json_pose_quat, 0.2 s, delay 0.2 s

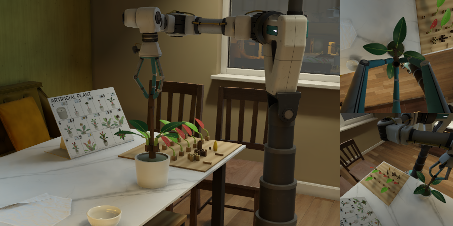R 490 -93 354, -3 1 -100, -98 -19 2, 18, tips 0 -16 199, 13 7 200, -14 8 199. Base. Camera 656 1736 698, -13 -97 -22, -99 13 1
{"arm": {"position": [0.490, -0.093, 0.354], "rotation": [0.006, 0.771, -0.637, -0.012], "gripper": 0.018, "thumb": [0.000, -0.016, 0.199], "index": [0.013, 0.007, 0.200], "middle": [-0.014, 0.008, 0.199]}, "base": [0.000, 0.000, 0.000]}

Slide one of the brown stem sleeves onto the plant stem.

{"arm": {"position": [0.490, -0.093, 0.342], "rotation": [0.006, 0.771, -0.636, -0.012], "gripper": 0.003, "thumb": [0.000, -0.010, 0.197], "index": [0.004, 0.002, 0.197], "middle": [-0.006, 0.004, 0.196]}}
